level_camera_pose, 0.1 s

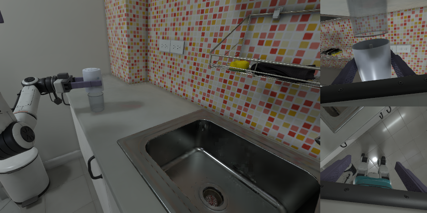R -221 -18 140, 0 100 0, -14 0 -99, 128. L -281 198 670, 94 -5 34, -33 3 94, 80. Camera 537, 2 43 90, 100 -5 0
R445495285500600500486500401128 L430549418594495534467503594080

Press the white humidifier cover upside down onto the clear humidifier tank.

L430550418594496534466500594074
